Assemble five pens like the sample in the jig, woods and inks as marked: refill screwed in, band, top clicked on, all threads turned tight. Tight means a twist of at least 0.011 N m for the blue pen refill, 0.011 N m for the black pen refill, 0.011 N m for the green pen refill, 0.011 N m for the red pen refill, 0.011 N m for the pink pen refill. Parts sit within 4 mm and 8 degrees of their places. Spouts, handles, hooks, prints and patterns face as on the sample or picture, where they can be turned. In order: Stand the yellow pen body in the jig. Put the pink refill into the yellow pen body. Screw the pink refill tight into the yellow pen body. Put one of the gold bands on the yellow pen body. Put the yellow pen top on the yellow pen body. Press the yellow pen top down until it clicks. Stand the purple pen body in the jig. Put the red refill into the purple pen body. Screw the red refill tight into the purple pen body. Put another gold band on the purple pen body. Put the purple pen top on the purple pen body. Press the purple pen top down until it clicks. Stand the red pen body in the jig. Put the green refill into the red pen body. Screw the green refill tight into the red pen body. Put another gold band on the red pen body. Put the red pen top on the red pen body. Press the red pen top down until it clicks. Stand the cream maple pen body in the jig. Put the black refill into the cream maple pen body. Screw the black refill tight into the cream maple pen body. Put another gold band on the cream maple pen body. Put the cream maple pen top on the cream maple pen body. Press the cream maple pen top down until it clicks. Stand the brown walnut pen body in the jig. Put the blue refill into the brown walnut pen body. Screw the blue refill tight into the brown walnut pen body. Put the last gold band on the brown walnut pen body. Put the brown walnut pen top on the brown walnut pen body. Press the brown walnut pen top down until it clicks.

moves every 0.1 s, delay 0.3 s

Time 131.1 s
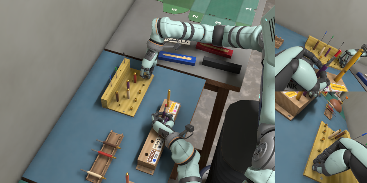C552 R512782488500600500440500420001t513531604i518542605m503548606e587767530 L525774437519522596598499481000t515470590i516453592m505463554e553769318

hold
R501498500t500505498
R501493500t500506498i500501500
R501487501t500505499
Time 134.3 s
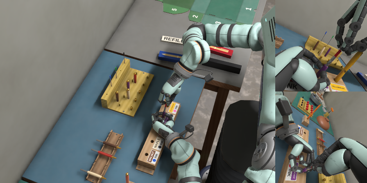C552 R527756435490599496422490438000t513531605i517540605m504546606e561751514 L525774437519522596598499481000t515471590i516453592m505463554e553769318

R500501501
R501501500
R501501500
hold
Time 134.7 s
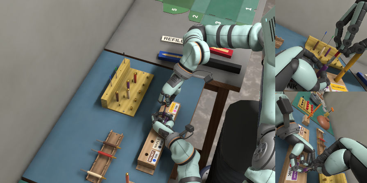C552 R527757435490599496422490438000t513531605i517540605m504546606e561752514 L525774437519522596598499481000t515471590i516453592m505463554e553769318

hold
hold
hold
hold
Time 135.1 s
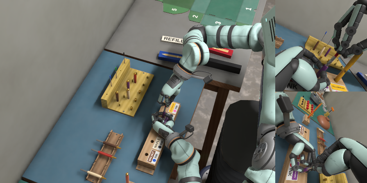C552 R527758435490599496422490438000t513531605i517540605m504546606e562753514 L525774437519522596598499481000t515471590i516453592m505463554e553769318

R502499501
hold
hold
R501502501
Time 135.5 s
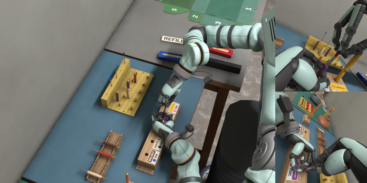C552 R527758435490599496422490438000t513531605i517541605m504546606e562753514 L525774437519522596598499481000t515471590i516453592m505463554e553769318

R501506501
R500509500501500499500
R499511500501500498500t500506498 L500498500
R498512499501500496500
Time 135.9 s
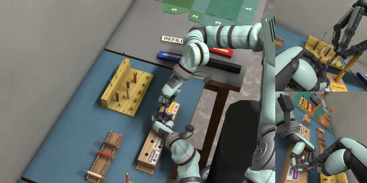C552 R527759435490599496422490438000t513532604i517541605m504546606e562754514 L525774437519522596598499481000t515471590i516453592m505463554e553769318

R497511499502500494500 L500499500
R497509499502500494500t499504499 L499499500
R499508499502500496500
R500504499t499505499
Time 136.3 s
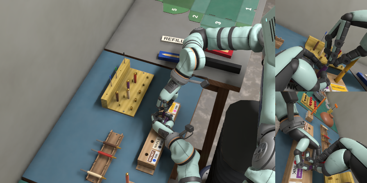C552 R526764434495600498422495438000t514532604i517541605m504547606e563756513 L525774437519522596598499481000t515471590i516453592m505463554e553768318

R501500500 L501498499
hold
hold
Rt499504499m500497498
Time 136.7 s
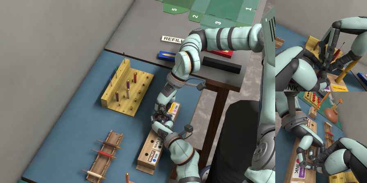C552 R525767434500600500422500438000t513532605i517541605m504546606e562756512 L524774437519522596598499481000t515471590i516453592m505463554e553768318

Rt500501499m500499499
Rt500499500m500501500
Rt500499500i500502500m500501500
Rt500498500i500503501m500502500
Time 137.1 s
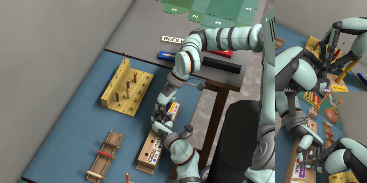C552 R525767434500600500422500437000t513532605i517541605m504547606e562756512 L524774436519522596598499481000t515471590i516453592m505463554e553768318

Rt500497500i500504501m500502500
Rt500494500i500509501m500505500
Rt500493500i500516499m500508499
Rt500496500i500517499m500506499
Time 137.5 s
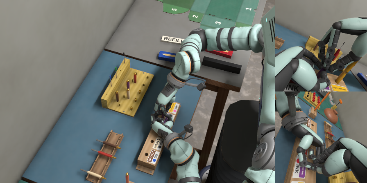C552 R525767434500600500422500437003t513530605i517542605m504549606e562756512 L524774436519522596598499481000t515471590i516453592m505463554e553768318

Ri500514498m500502499
Ri500503499
Ri500497500
R501497500
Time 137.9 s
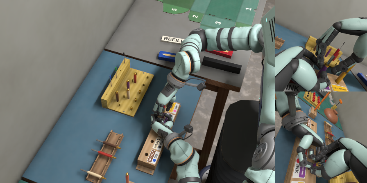C552 R525767434500600500422500438020t513524605i517556605m504556605e562756512 L524774436519522596598499481000t515471590i516453592m505463554e553768318

R501487500
R500475501e491485499
R496469502
R490470506500499500500
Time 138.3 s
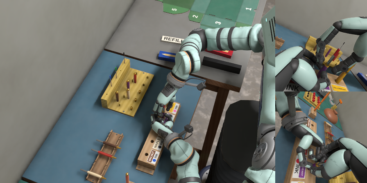C552 R525766434500600500422500437019t513524605i517556605m504555605e562756512 L524774436519522596598499481000t515471590i516453592m505463554e553768318

R476480517500493500500
R464493529500486500500e506508504
R464503540500476500500e509515505
R470507547500466500500e508511506
